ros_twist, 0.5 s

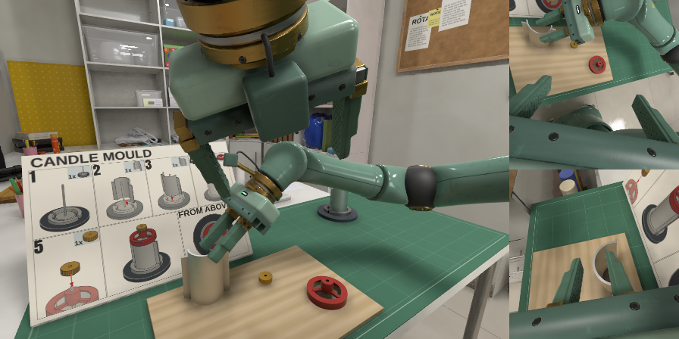R 562 124 871, 8 76 -65, 100 -10 0, 32. L 385 130 1053, 35 -52 -77, -51 -80 31, 110. Camera 213 289 1105, 78 -58 -24, -59 -80 0

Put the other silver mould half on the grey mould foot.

right_twist: {linear: {x: 0.002, y: 0.011, z: -0.024}, angular: {x: 0.00, y: 0.00, z: 0.00}}
right_gripper: {position: 0.032}
left_twist: {linear: {x: 0.000, y: 0.000, z: 0.000}, angular: {x: 0.00, y: 0.00, z: 0.00}}
left_gripper: {position: 0.110}
